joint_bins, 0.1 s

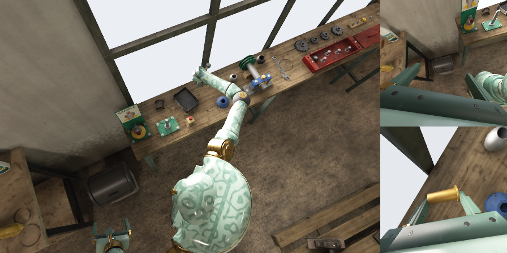R joints -38 78 36 83 -147 94 49, 302 -721 64, -6 -36 -93, -100 -4 8, 71. L joints 70 64 -18 141 134 -116 -140, 376 222 359, 53 -40 -74, -82 -44 -35, 110. Torso joints 335. Base. Camera 142 48 1355, 9 -32 -94, -93 -38 4

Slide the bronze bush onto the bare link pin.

127 127 134 127 132 140 126 140 128 128 128 128 128 128 128 255 128 128 128 128
